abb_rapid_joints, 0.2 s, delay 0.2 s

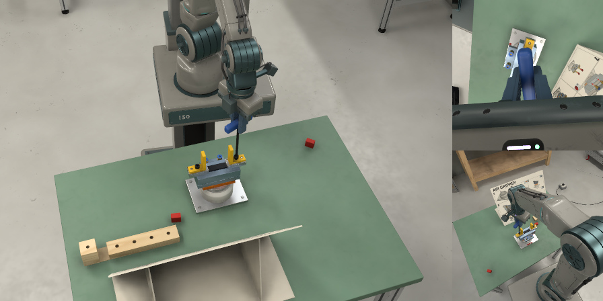R joints -24 1 -18 120 1 59 66, 422 41 261, -1 0 -100, 87 49 0, 17. Torso joints 505. Base. Camera 1357 -196 1292, -63 14 -76, 19 98 3
MoveAbsJ [-23.7,1.5,-17.5,120.0,0.6,59.0,66.1], vmax, fine, tool0;
g_MoveTo 17.4;
Set_torso [505.4];
Set_base [0.0,0.0,0.0];

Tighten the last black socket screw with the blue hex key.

MoveAbsJ [-21.9,1.6,-15.9,119.7,0.8,59.2,12.7], vmax, fine, tool0;
g_MoveTo 0.0;
